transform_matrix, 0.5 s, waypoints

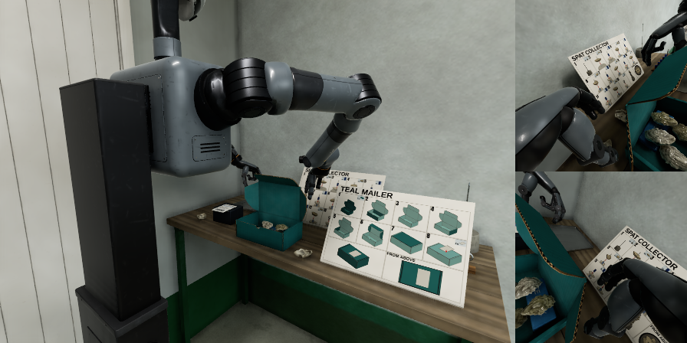R 660 -74 208, -7 18 -98, 86 51 3, 64, tips 17 7 124, 27 87 125, 6 87 125, -13 40 66. L 657 233 207, -17 -37 -91, -88 48 -3, 63, tips 17 -7 124, 27 -87 125, 6 -87 124, -13 -40 66. Base. Camera -345 -585 501, 77 61 -18, 62 -78 -1
right matrix: -0.509 0.858 -0.071 0.660 0.839 0.513 0.179 -0.074 0.190 0.031 -0.981 0.208; gripper: 0.064; thumb: 0.017 0.007 0.124; index: 0.027 0.087 0.125; middle: 0.006 0.087 0.125; ring: -0.013 0.040 0.066
left matrix: -0.445 -0.879 -0.173 0.657 -0.799 0.477 -0.367 0.233 0.405 -0.025 -0.914 0.207; gripper: 0.063; thumb: 0.017 -0.007 0.124; index: 0.027 -0.087 0.125; middle: 0.006 -0.087 0.124; ring: -0.013 -0.040 0.066
base: 0.000 0.000 0.000

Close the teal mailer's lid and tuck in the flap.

right matrix: -0.512 0.857 -0.061 0.638 0.839 0.514 0.178 -0.054 0.184 0.039 -0.982 0.184; index: 0.028 0.087 0.125
left matrix: -0.448 -0.879 -0.163 0.632 -0.799 0.476 -0.368 0.207 0.401 -0.035 -0.915 0.185; index: 0.028 -0.086 0.125; middle: 0.006 -0.086 0.125
